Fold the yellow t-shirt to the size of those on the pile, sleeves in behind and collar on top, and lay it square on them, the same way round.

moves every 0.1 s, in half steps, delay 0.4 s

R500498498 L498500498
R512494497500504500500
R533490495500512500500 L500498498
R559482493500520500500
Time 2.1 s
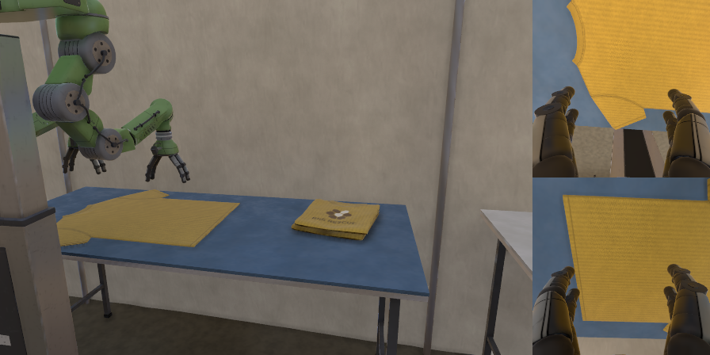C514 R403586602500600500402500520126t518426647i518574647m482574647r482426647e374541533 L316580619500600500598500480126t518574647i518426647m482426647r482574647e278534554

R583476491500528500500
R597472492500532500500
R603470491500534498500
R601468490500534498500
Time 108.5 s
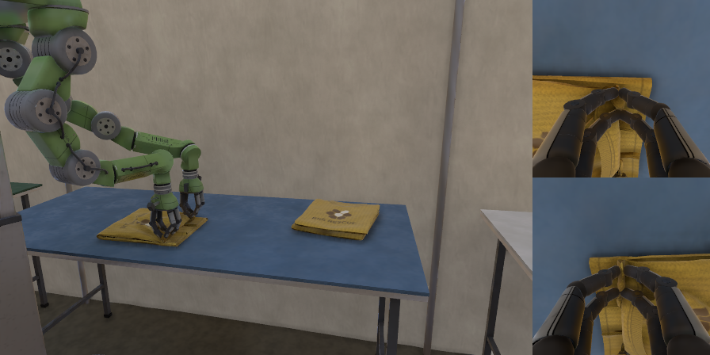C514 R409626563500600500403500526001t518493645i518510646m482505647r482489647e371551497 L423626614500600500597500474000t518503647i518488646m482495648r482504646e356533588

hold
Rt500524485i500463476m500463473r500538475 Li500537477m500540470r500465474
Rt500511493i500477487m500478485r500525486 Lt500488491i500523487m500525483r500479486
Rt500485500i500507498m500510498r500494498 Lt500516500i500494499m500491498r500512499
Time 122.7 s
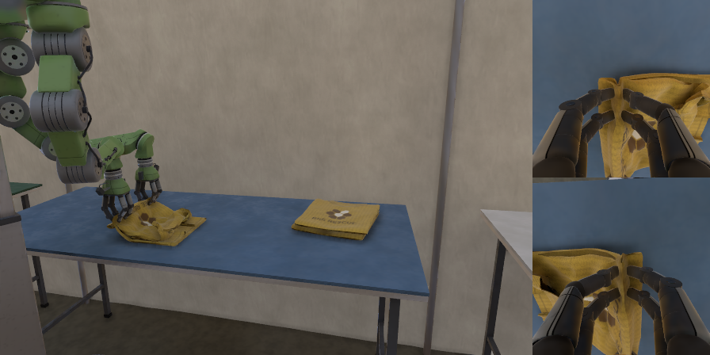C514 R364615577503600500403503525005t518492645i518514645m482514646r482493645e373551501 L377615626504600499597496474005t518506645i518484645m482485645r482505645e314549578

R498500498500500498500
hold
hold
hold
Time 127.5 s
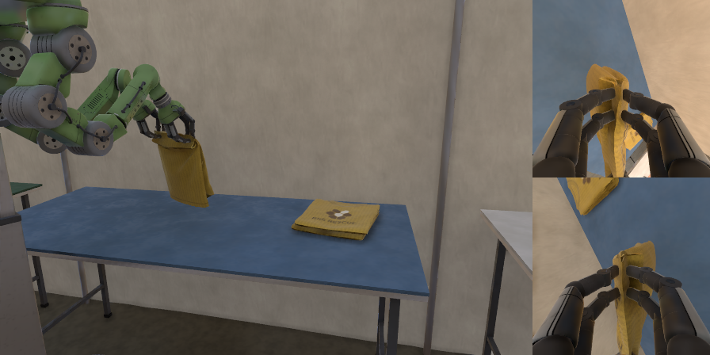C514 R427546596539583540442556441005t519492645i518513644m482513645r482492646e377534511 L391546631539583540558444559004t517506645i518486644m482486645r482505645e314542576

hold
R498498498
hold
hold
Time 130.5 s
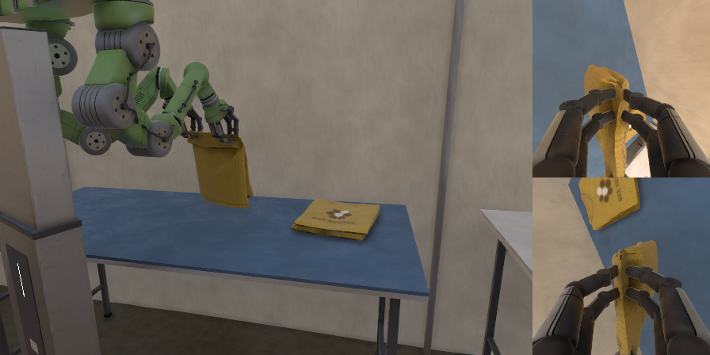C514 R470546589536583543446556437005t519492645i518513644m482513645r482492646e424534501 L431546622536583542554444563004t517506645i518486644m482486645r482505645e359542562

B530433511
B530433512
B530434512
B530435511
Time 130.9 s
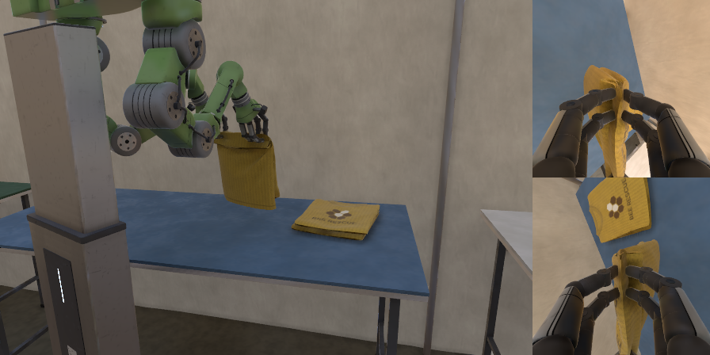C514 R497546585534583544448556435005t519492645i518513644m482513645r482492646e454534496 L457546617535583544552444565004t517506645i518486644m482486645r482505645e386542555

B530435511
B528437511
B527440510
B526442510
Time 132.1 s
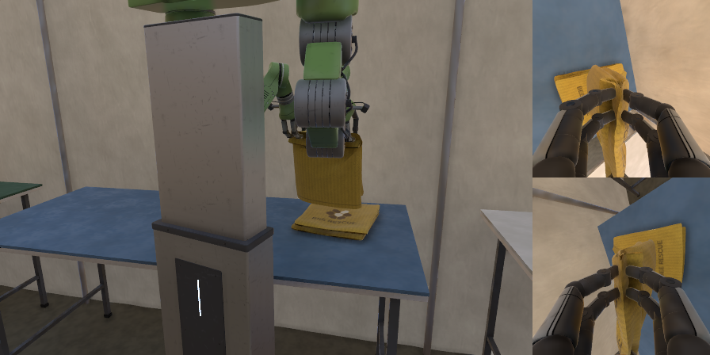C514 R573546580530583547455556430005t519492645i518513644m482513645r482492646e538534487 L531546607530583547545444569004t517506645i518486644m482486645r482505645e466542539

B508481503
B505487502
B503493501
hold
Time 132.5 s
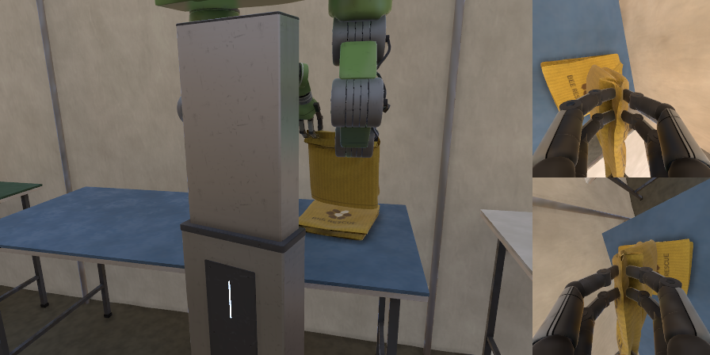C514 R588546580529583547456556430005t519492645i518513644m482513645r482492646e555534486 L545546606529583547544444570004t517506645i518486644m482486645r482505645e481542537

hold
hold
hold
hold
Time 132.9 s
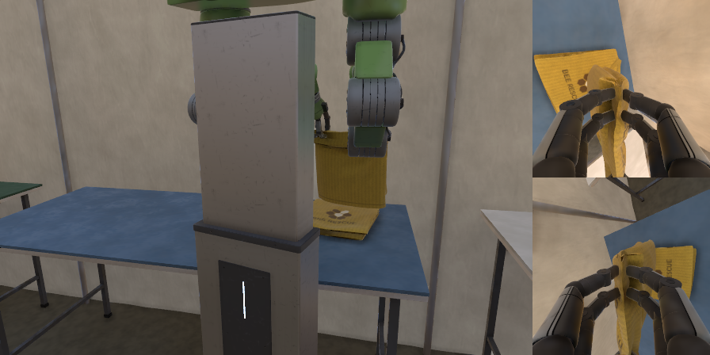C514 R594546580529583548456556429005t519492645i518513644m482513645r482492646e561534485 L551546606529583548544444571004t517506645i518486644m482486645r482505645e487542536

hold
hold
hold
hold
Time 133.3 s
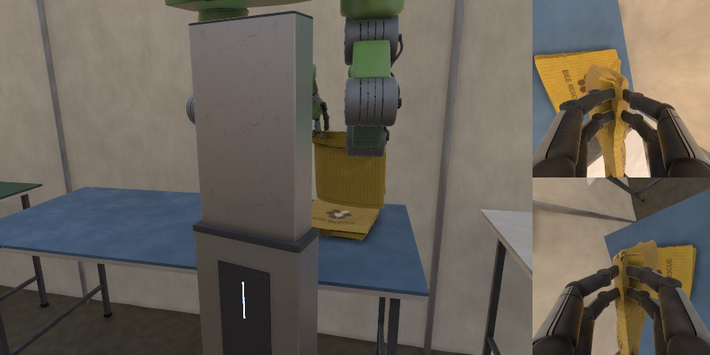C514 R592546580529583548457556429005t519492645i518513644m482513645r482492646e561534486 L550546606529583547544444571004t517506645i518486644m482486645r482505645e487542536

hold
hold
hold
hold
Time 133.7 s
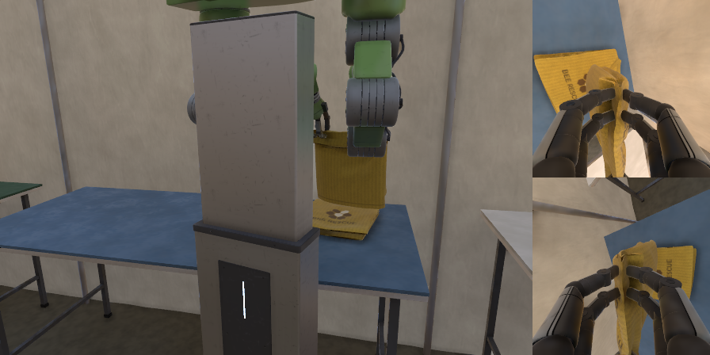C514 R593546580529583548456556429005t519492645i518513644m482513645r482492646e561534486 L550546606529583548544444571004t517506645i518486644m482486645r482505645e487542536

hold
hold
hold
hold
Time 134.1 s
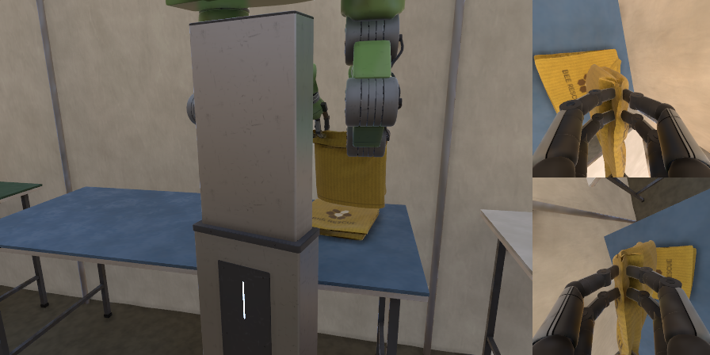C514 R593546580529583548456556429005t519492645i518513644m482513645r482492646e561534486 L550546606529583548544444571004t517506645i518486644m482486645r482505645e487542536

hold
hold
hold
hold
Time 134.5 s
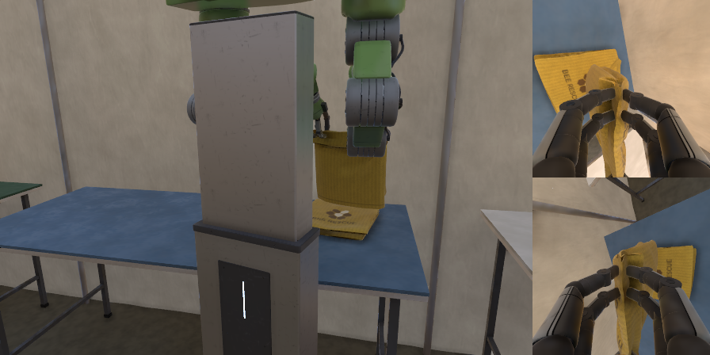C514 R593546580529583548456556429005t519492645i518513644m482513645r482492646e561534486 L550546606529583548544444571004t517506645i518486644m482486645r482505645e487542536

hold
hold
hold
hold
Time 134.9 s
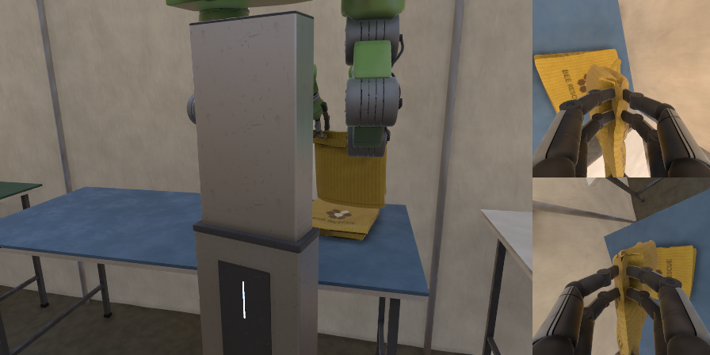C514 R593546580529583548456556429005t519492645i518513644m482513645r482492646e561534486 L550546606529583548544444571004t517506645i518486644m482486645r482505645e487542536

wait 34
R501498506 L500498504
R503498514500498498500 L501498512500498500500
R506498525500496498500 L502498522500496500500
R507498533 L504498528500496498500
R510498543500496500500 L505500535500496498500
R512498549500494500500 L507498541500494500500
R512498551502494500500 L508496545500494500500
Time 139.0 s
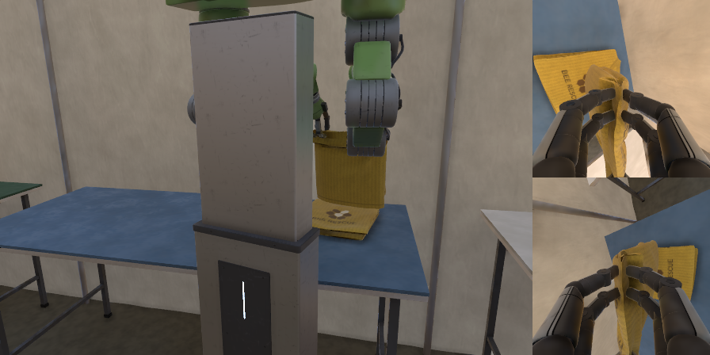C514 R593546581529583548457556429005t519492645i518513644m482513645r482492646e562534487 L550546608529583548543444571004t517506645i518486644m482486645r482505645e488542537

R512496551502494498500 L508496545502494500500
R514496551500494498500 L508498545502494498500
R512496551500494500500 L508498545
R512498551502496500500 L508498545500496498500
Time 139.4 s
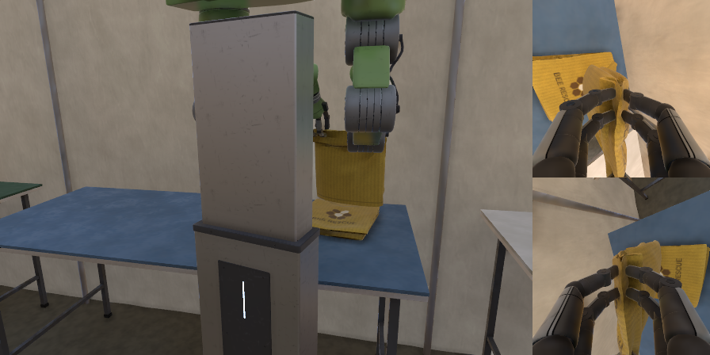C514 R596546591528583548459555428005t519492645i518513644m482513645r482492646e564532496 L552546615528583548541445572004t517506645i518486644m482486645r482505645e491541542

R512498551502496498500 L508498547500496500500
R514498551502496498500 L510498547502496500500
R514498551502496500500 L510496547502496498500
R514500551502496500500 L510498545500496498500
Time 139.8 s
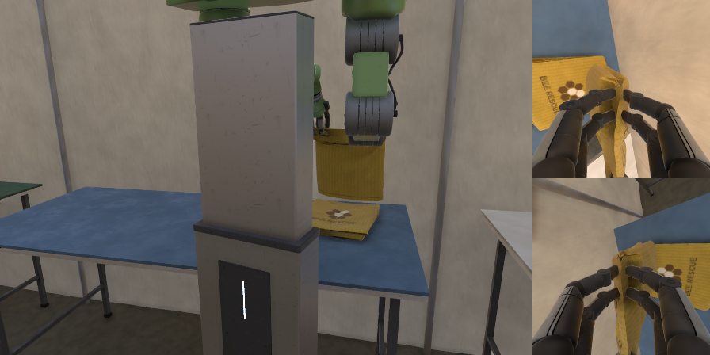C514 R598546603526583549462555426005t519492645i518513644m482513645r482492646e566530506 L554546626526583549539444574004t517506645i518486644m482486645r482505645e495539548

R516500552502496498500 L512500545500496500500
R516502550502496498500 L514502545502496500500
R518502550502496500500 L516504546
R520504550502496500500 L516504546502498498500
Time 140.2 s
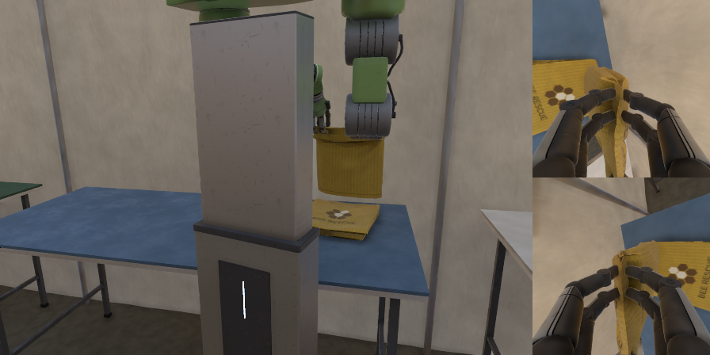C514 R601546614525583550463555425005t519492645i518513644m482513645r482492646e569527515 L556546637525583550537444575004t517506645i518486644m482486645r482505645e499536555

R520504550 L518504546
R516504544500498498500 L517504540502498498500
R513504535 L513504531
R510502523502498498500 L508502523500498500500
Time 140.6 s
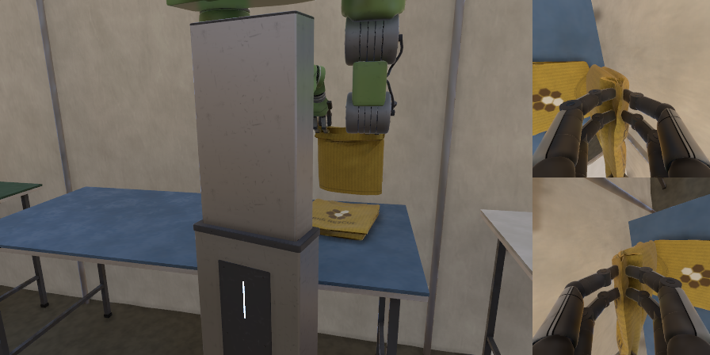C514 R605547626524583550465556425005t519492645i518513644m482513645r482492646e572523525 L559547647523583550535445575004t517506645i518486644m482486645r482505645e503532562

R507500515 L505500514
R503502506502498500500 L501502506
R500508498 L498506498
R499514492 L497514494
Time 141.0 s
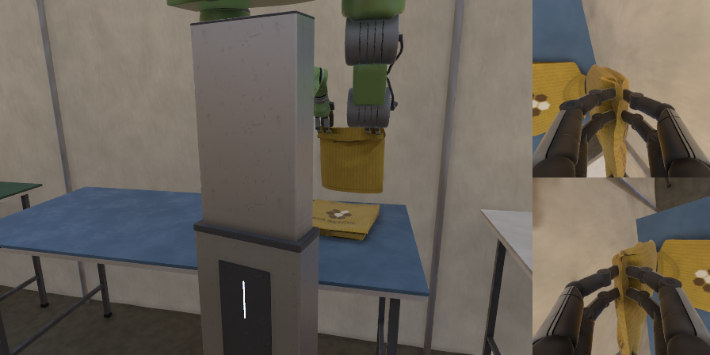C514 R609548636523583550466555424005t519492645i518513644m482513645r482492646e574518533 L563549657523583551534444576004t517506645i518486644m482486645r482505645e506529568

R495522490 L495522490
R493530485 L493528485
R492534481 L492532481
R490532477 L490534475
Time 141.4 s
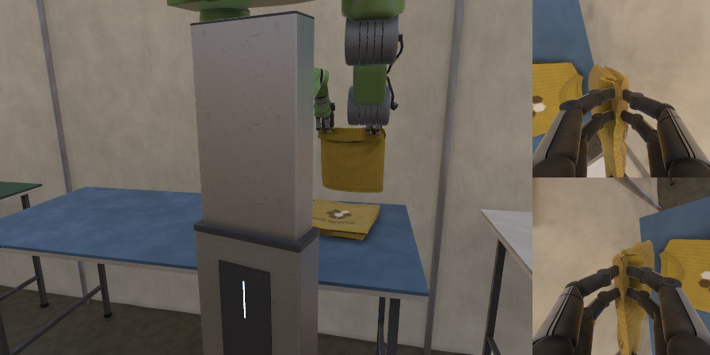C514 R610550639523583551466556424005t519492645i518513644m482513645r482492646e575518534 L564550659523583551534445576004t517506645i518486644m482486645r482505645e507528570

R486534471 L486534471
R485534465 L485534467
R483534462498500500500 L483534462
R481534462 L481536460498498500500
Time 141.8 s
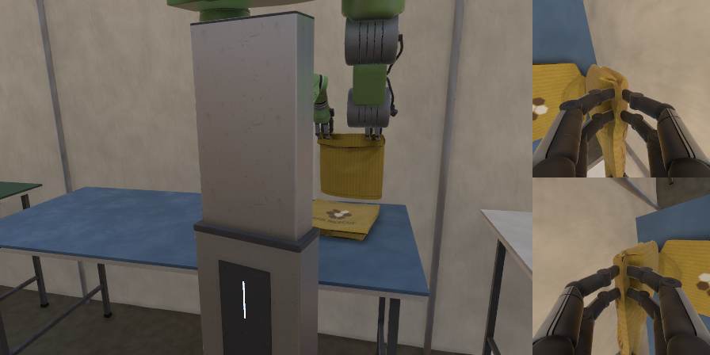C514 R609556636523583551466556424005t519492645i518513644m482513645r482492646e574522531 L562556657523583551534444576004t517506645i518486644m482486645r482505645e505532567

R481536460 L481536460
R481536458496498502500 L481536458496500502500
R481536458 L481534458496500504500r500466476
R481534460496500502500 L481534460496500502500
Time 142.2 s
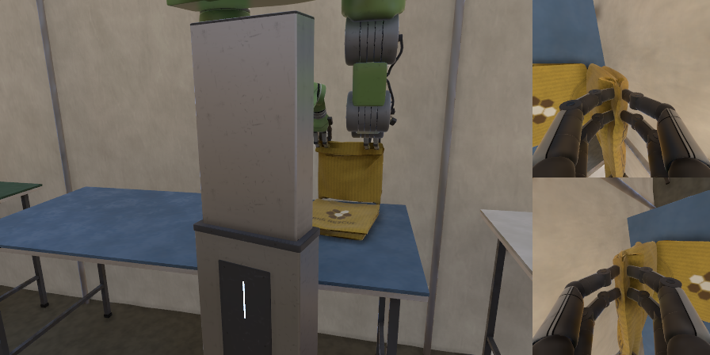C514 R606563630523583551466556424005t519492645i518513644m482513645r482492646e572529525 L560564650523583551534444576004t517506645i518486644m482486645r482505645e501538560

R483534460494500501500 L483532460496500502500
R485530465494500501500 L483530464496500502500
R485526469496500502500e494504477 L485526469496498502500e493508489
R488522475496498502500 L488522475496498502500
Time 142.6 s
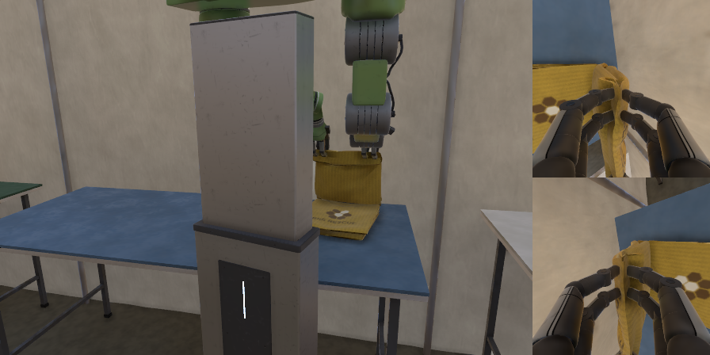C514 R602572621522584549466554423005t519492645i518513645m482513645r482492646e570534517 L556572642522585549534447577004t517506645i518486644m482486645r482505645e497543553

R492518479 L492516481496500502500
R495510488 L495510488
hold
hold
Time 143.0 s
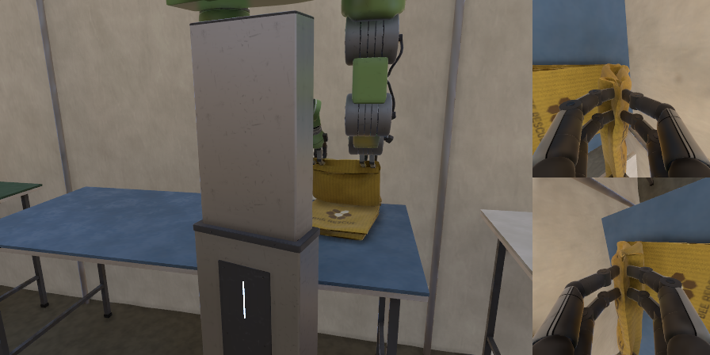C514 R599578614521586546465551421005t519492645i518513645m482513645r482492646e568537511 L552579634520586546535449579004t517506645i518486644m482486645r482505645e493547548

hold
L498498498
R498498498500500500500
hold
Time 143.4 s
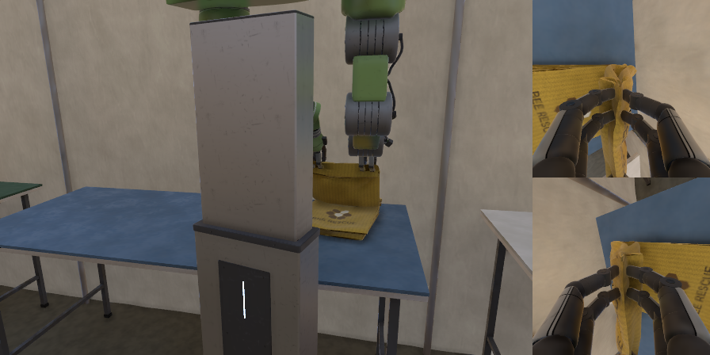C514 R598581611520587545465550420005t519492645i518513645m482513645r482493646e567538508 L551581632520587545535451580004t517506645i518486645m482486645r482505645e492548546

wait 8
R495504488498500500500 L495506490
R492512479 L492514479
R486522471496500502500 L487522469496500502500
R485526465492498503500 L483526464492500503500
R483532460490498505500 L481532462490498505500
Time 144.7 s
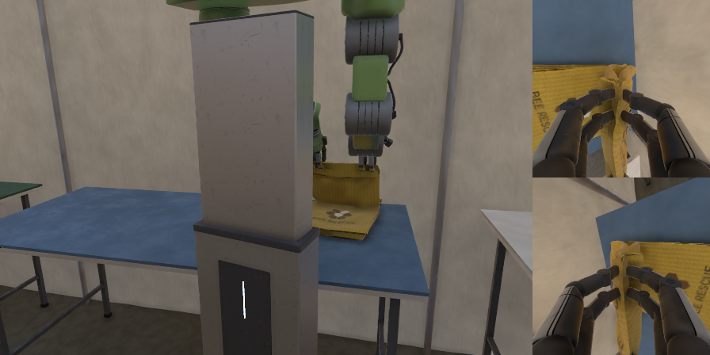C514 R598581611520587545465550421005t519492645i518513645m482513645r482493646e567538509 L551581632520587545536451580004t517506645i518486645m482486645r482505645e492548546

R483536460488500505500 L481538460488498505500
R481540460488500505500 L481540460488500505500
R481542460488500505500 L481542460485500507500
R481542460485500507500 L481542460483500507500
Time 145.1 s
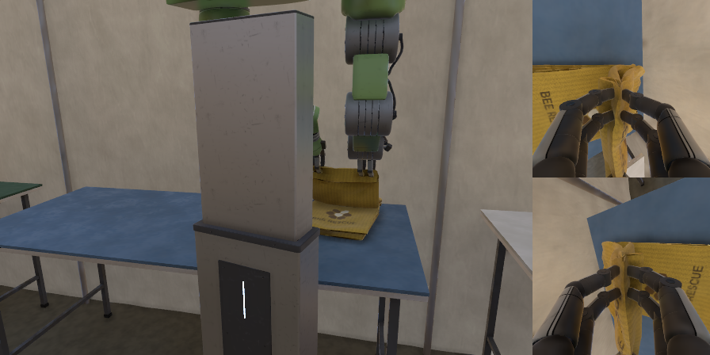C514 R595585606519589542464546419005t519492645i518513645m482513645r482493646e566540505 L549585626519589542536454581004t517506645i518486645m482486645r482505645e489549543

R481544460481498508500 L481544460483500507500
R483542462481498508500 L483542462483500509500
R485540467483500507500 L485540467483500509500
R486536471485500507500 L486536471483500507500
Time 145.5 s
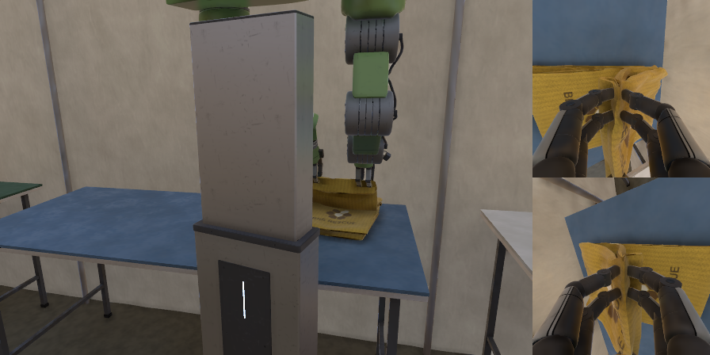C514 R591594597516593534462538415004t519493644i518513645m482513646r482493645e565542501 L545594618515593534538463585004t517505645i518485645m482486645r482505645e486551539

R488532473485500507500 L488530473486498505500
R492524479490500505500 L490524479492498505500
R493518483t499522487 L493516485496500504500
R495508490498498502500 L497508490
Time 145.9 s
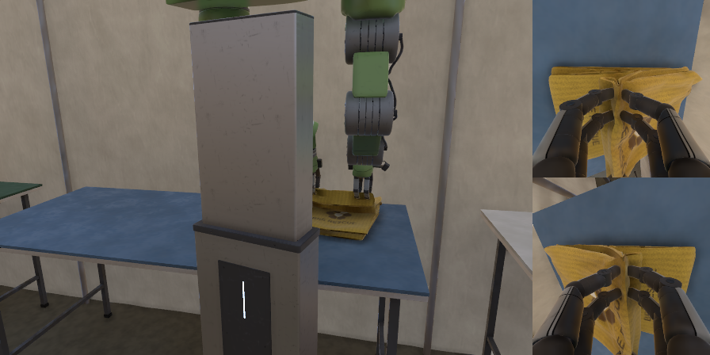C514 R588604589510597522461524411004t519493644i518514645m482514646r482493645e565543500 L542604610510597522540476589004t517505645i518485645m482485645r482504645e485552538

L499502494498500500500
L498498498
hold
hold
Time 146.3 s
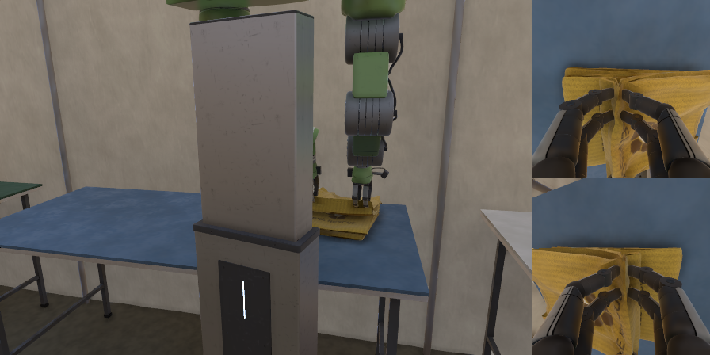C514 R586610585507599515460516410004t519493644i518514645m482514646r482494645e565543500 L540610605506599515540484590004t517505645i518485645m482485645r482504645e485552537

hold
hold
R500498498
hold
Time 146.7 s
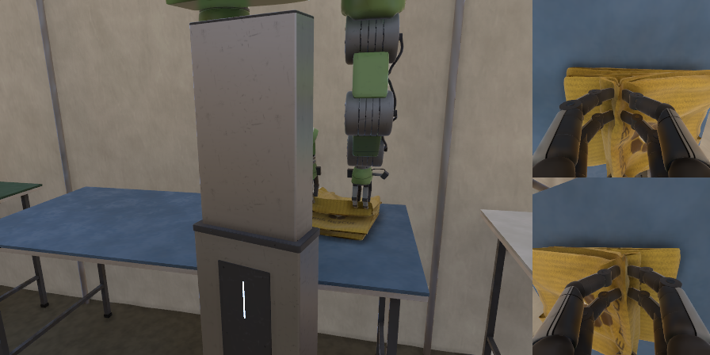C514 R586610584506599514460516410004t519493644i518514645m482514646r482494645e565543500 L540610605506599514540484590004t517505645i518485645m482485645r482504645e485552537

R498502496498500500500 L498502496
R495508490 L495508490498500502500
R493514485496500502500 L493514485494500503500
R492518481492500503500 L492518481492500503500
R492518481492500503500 L492518481492500503500
R492518481492500503500 L490520481492500503500
R491518483492498505500 L491518483492500503500
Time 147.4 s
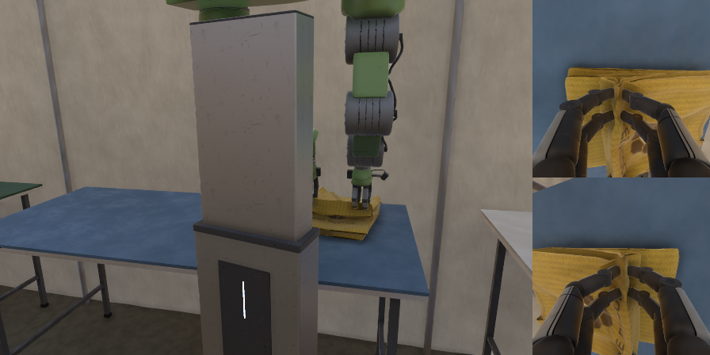C514 R585611583506599513460515410004t519493644i518514645m482514646r482494645e565543500 L539611604506599513540486590004t517505645i518485645m482485645r482504645e485552537

R493518483492498505500 L491518483492500503500
R493516485490500503500r500534477 L493516485492498505500
R493516487490500503500 L495516488490498505500
R495518488 L495514490492500503500
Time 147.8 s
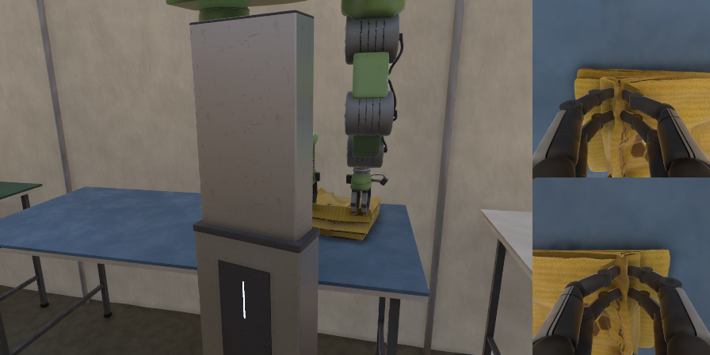C514 R584616579503600507459508409004t519494644i518514645m482514646r482494645e564544500 L537616600503600507541492591004t517505644i518485645m482485645r482504645e485553537

R497518490496500502500 L495514492
R495516488 L495512492
R497514490
hold
